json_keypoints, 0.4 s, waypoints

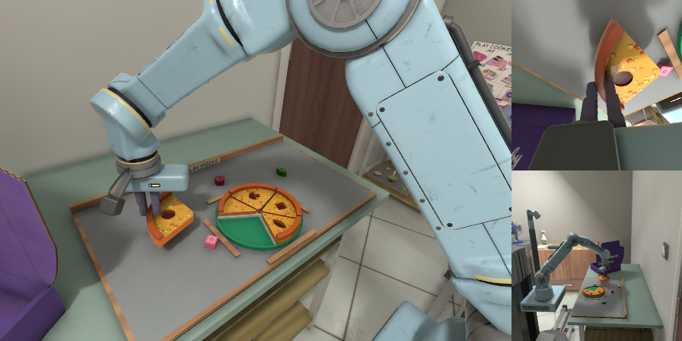R 570 217 881, 0 0 -100, -56 -83 0, 11. Base. Camera 160 342 1240, 60 -58 -55, -65 -75 8
{"arm": {"points": [570.4, 216.6, 1000.8, 578.9, 229.6, 880.8, 561.7, 204.0, 880.8]}, "base": [0.0, 0.0, 0.000]}

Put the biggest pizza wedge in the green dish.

{"arm": {"points": [484.3, 127.8, 1001.5, 482.8, 141.4, 881.5, 485.5, 114.2, 881.5]}, "base": [0.0, 0.2, 0.000]}
